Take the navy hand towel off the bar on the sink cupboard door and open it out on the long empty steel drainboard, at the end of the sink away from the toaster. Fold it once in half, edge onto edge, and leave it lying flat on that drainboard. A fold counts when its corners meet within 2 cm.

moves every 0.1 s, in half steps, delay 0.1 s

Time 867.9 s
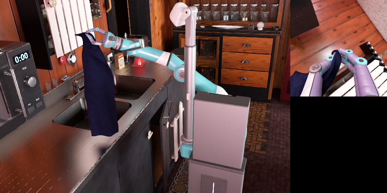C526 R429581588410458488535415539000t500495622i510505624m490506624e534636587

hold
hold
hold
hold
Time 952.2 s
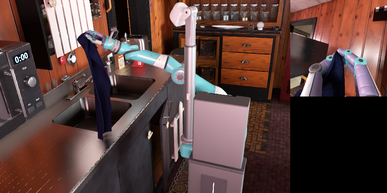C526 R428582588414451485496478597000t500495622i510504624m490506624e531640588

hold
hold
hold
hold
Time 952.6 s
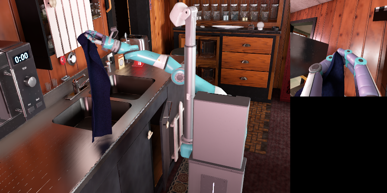C526 R428582588414451485496478597000t500495622i510504624m490506624e531640588

hold
hold
hold
hold
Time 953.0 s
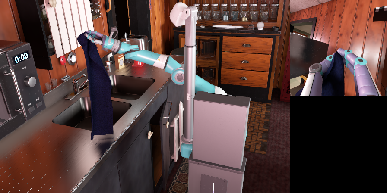C526 R428582588414451485496478597000t500495622i510504624m490506624e531640588

hold
hold
hold
hold
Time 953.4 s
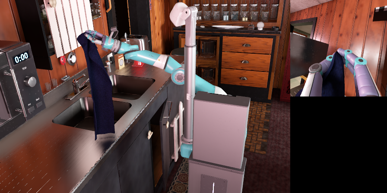C526 R428582588414451485496478597000t500495622i510504624m490506624e531640588

hold
hold
hold
hold
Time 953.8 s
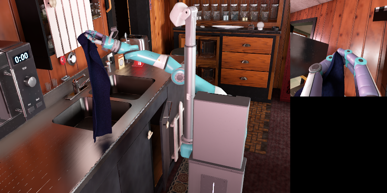C526 R428582588414451485496478597000t500495622i510504624m490506624e531640588

hold
hold
hold
hold
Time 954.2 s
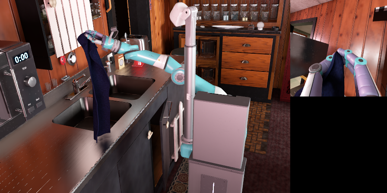C526 R428582588414451485496478597000t500495622i510504624m490506624e531640588

hold
hold
hold
hold
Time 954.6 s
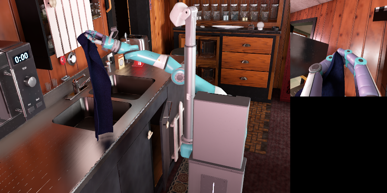C526 R428582588414451485496478597000t500495622i510504624m490506624e531640588

hold
hold
hold
hold
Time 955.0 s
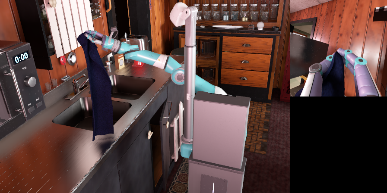C526 R428582588414451485496478597000t500495622i510504624m490506624e531640588

hold
hold
hold
hold
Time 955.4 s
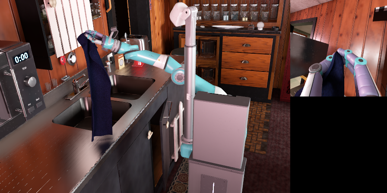C526 R428582588414451485496478597000t500495622i510504624m490506624e531640588

hold
hold
hold
hold
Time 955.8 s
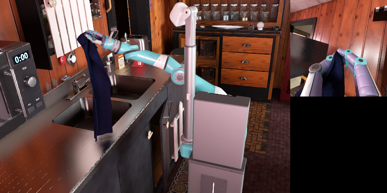C526 R428582588414451485496478597000t500495622i510504624m490506624e531640588

hold
hold
hold
hold
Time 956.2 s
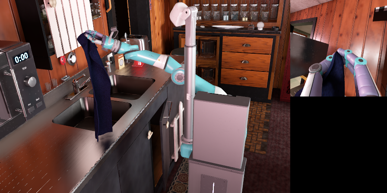C526 R428582588414451485496478597000t500495622i510504624m490506624e531640588

hold
hold
hold
hold
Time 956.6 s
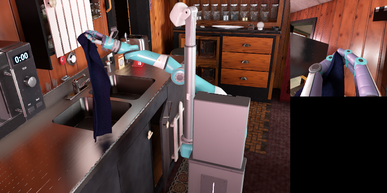C526 R428582588414451485496478597000t500495622i510504624m490506624e531640588

hold
hold
hold
hold
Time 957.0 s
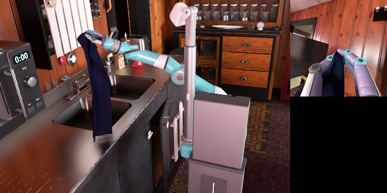C526 R428582588414451485496478597000t500495622i510504624m490506624e531640588

hold
hold
hold
hold
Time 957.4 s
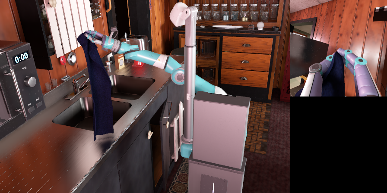C526 R428582588414451485496478597000t500495622i510504624m490506624e531640588

hold
hold
R484492506502502502500
R484492506506504502500
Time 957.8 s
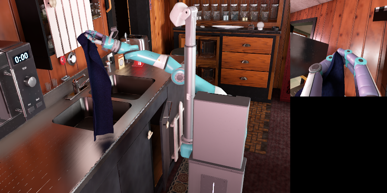C526 R428582588414451486497477597000t500495622i510504624m490506624e531640588

R482492506508504500500
R482492506508504500500
R482494506510506502500
R484492504514508502500
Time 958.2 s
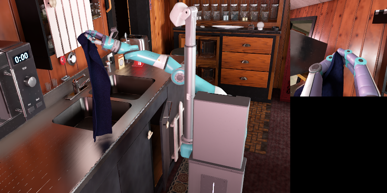C526 R428582588414451486501471596000t500495622i510504624m490506624e531640588

R484492504516510502500
R482492506518510502500
R482492506518510502500
R482492506522512503500
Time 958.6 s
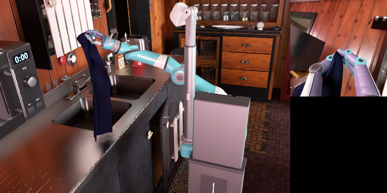C526 R428582588414451486508460591000t500495622i510504624m490506624e531640588

R484490504524514503500
R484492506524516503500
R482492506526518505500
R482492506528518505500
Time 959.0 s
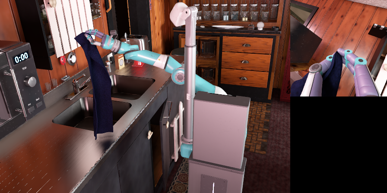C526 R428582588414451487519444581000t500495622i510504624m490506624e531640588

R482492506528516505500
R484492506526516503500
R484492506526516503500
R482492504526516503500
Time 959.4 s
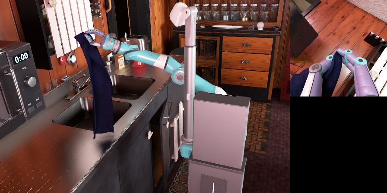C526 R428582588414451488530431566000t500495622i510504624m490506624e531639588

R482492506526514505500
R482492506522512505500
R484492506520512503500
R484492504518512500500
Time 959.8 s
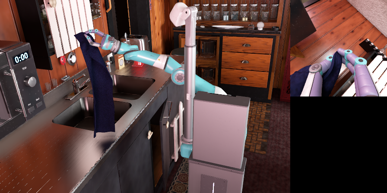C526 R428582588414451488538422550000t500495622i510504624m490506624e531640588

R484492504516510502500
R482492506514508502500
R482492506512506500500
R482492506510506500500
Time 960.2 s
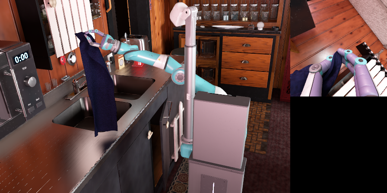C526 R428582588414451488542418539000t500495622i510504624m490506624e531640588

R484492506508504502500
R484492504506504500500
R482492506504502500500
hold
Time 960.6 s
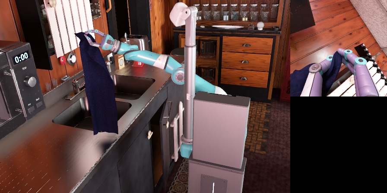C526 R428582588414451489543416533000t500495622i510504624m490506624e531640587

hold
hold
hold
hold
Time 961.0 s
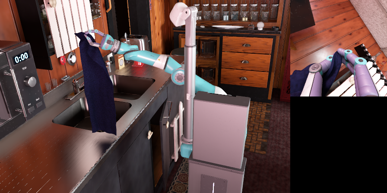C526 R428582588414451488544416533000t500495622i510504624m490506624e531640588

hold
hold
hold
hold
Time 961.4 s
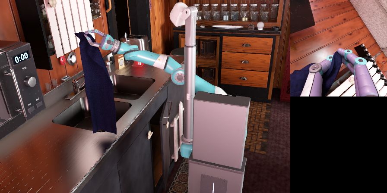C526 R428582588414451488544416533000t500495622i510504624m490506624e531640588

hold
hold
hold
hold
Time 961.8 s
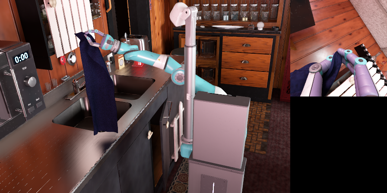C526 R428582588414451488544416533000t500495622i510504624m490506624e531640588

hold
hold
hold
hold
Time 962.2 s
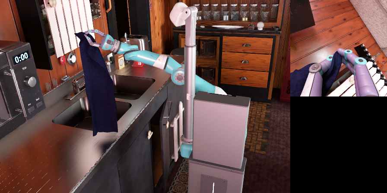C526 R428582588414451488544416533000t500495622i510504624m490506624e531640588

hold
hold
hold
hold
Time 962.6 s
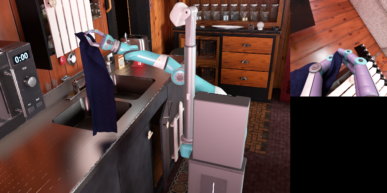C526 R428582588414451488544416533000t500495622i510504624m490506624e531640588

hold
hold
hold
hold
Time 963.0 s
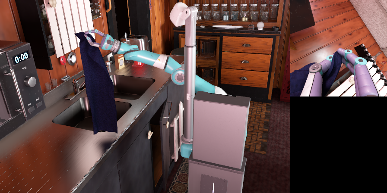C526 R428582588414451488544416533000t500495622i510504624m490506624e531640588

hold
hold
hold
hold
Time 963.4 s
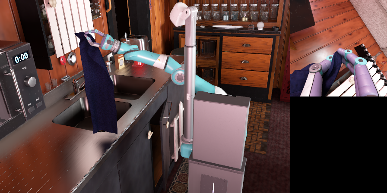C526 R428582588414451488544416533000t500495622i510504624m490506624e531640588

hold
hold
hold
hold
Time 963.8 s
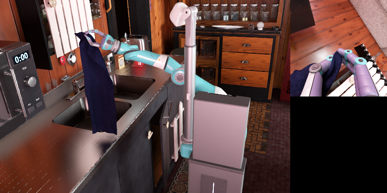C526 R428582588414451488544416533000t500495622i510504624m490506624e531640588

hold
hold
hold
hold
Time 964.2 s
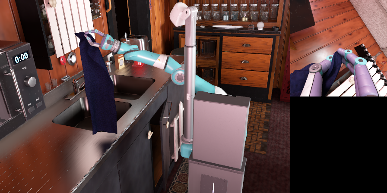C526 R428582588414451488544416533000t500495622i510504624m490506624e531640588

hold
hold
hold
hold
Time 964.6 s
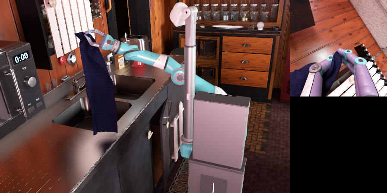C526 R428582588414451488544416533000t500495622i510504624m490506624e531640588

hold
hold
R509494548502502498500
R538496591
R563494618502502496500
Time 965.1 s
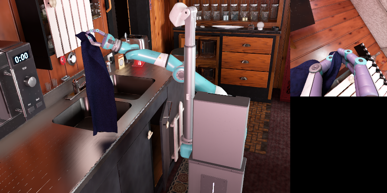C526 R432582597413451489543416532000t500495622i510504624m490506624e537633591

R571496624
R569500620
R565500614500500498500
R554498593
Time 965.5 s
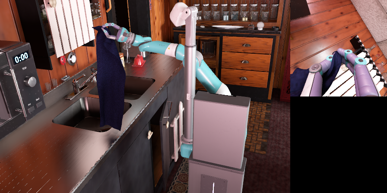C526 R448582621413453489542415531000t500495622i510504624m490506624e550626600

R532498563500502498500
R482498498500506500500
R434498440500512500500
R405498403500516502500
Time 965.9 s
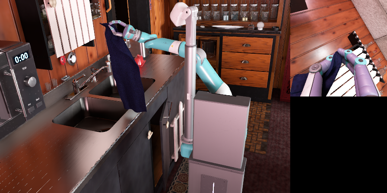C526 R447581623412453492543415530000t500495622i510504624m490506624e549626599

R401498391500518504500
R405500395500518502500
R412502408500514500500
R439514444500506498500
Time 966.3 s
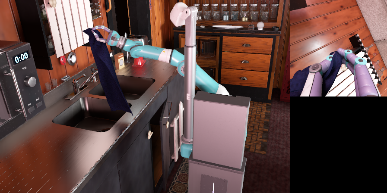C526 R430582601413451503548416524000t500495622i510504624m490506624e535635589

R466534483500502494500
R488568504498500488500
R496604504498498484500
R498626504500500482500
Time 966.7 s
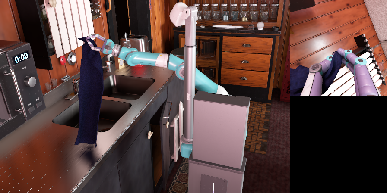C526 R427596598409458504542413525000t500495622i510504624m490506624e538631587

R502632508499504480500
R511624520495506480500
R523616535491508480500
R533604555489510480500
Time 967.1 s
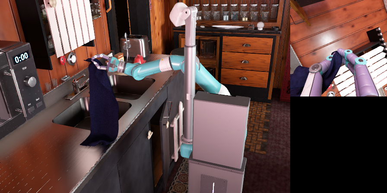C526 R431622601405470509531409526000t500495622i510504624m490506624e544627587

R538596573484512482500
R542586581480512483500
R546578581480512487500
R544570579480512489500
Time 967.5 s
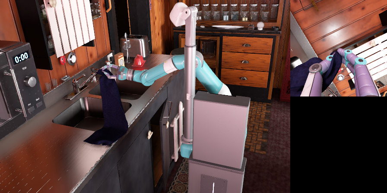C526 R440641617403483519523409535000t500495622i510504624m490506624e548624591

R536558571480510493500
R525540553482506496500
R513522530486504496500
R504510516
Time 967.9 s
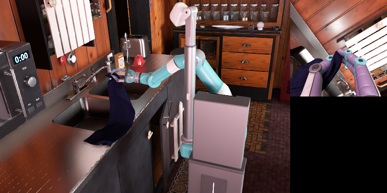C526 R447650629404489526522413545000t500495622i510504623m490506624e550624594

hold
hold
hold
hold
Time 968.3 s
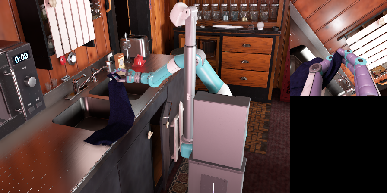C526 R447650629404490526522414546000t500495622i510504623m490506624e550624594

hold
R496504502
R498504502
hold
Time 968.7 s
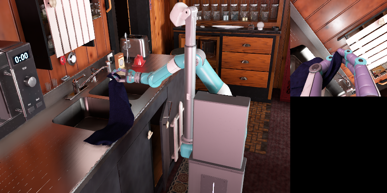C526 R447650629404490526522414546000t500495622i510504623m490506624e550624594

hold
hold
hold
hold
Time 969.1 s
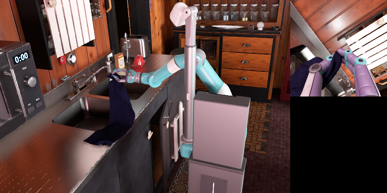C526 R448650629404490526522414546000t500495622i510504623m490506624e550624594

hold
hold
hold
hold
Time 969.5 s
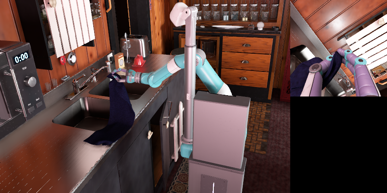C526 R448650629404490526522414546000t500495622i510504623m490506624e550624594

hold
hold
hold
hold
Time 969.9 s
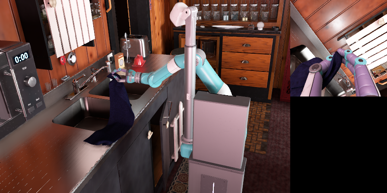C526 R448650629404490526522414546000t500495622i510504623m490506624e550624594

hold
hold
hold
hold
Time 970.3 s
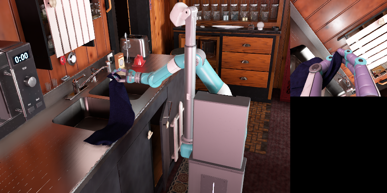C526 R448650629404490526522414546000t500495622i510504623m490506624e550624594

hold
hold
hold
hold
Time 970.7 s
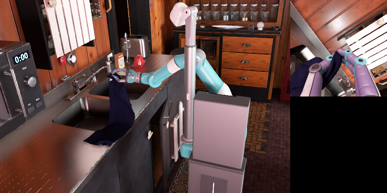C526 R448650629404490526522414546000t500495622i510504623m490506624e550624594

R496504502
R500510508498502500500
R504520518
R509534530496506498500
R515548540494508496500
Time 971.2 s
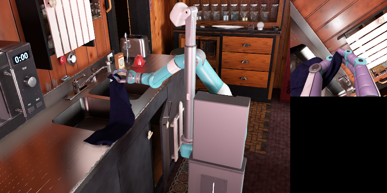C526 R449653631404490528522414546000t500495622i510504623m490506624e550624596

R519554545492510496500
R519558549492512496500
R519558549494512496500
R517554544494510498500
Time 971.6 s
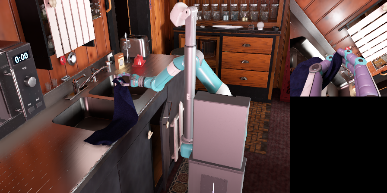C526 R453664640407494535523416549000t500495622i510504623m490506624e548627600

R513540534496508498500
R507528522496506498500
R502516512
hold
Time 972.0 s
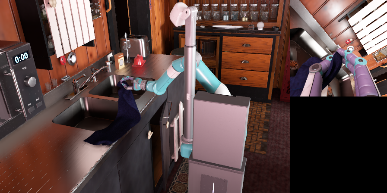C526 R457671647408497540525417550000t500495622i510504623m490506624e546629602

hold
hold
hold
hold
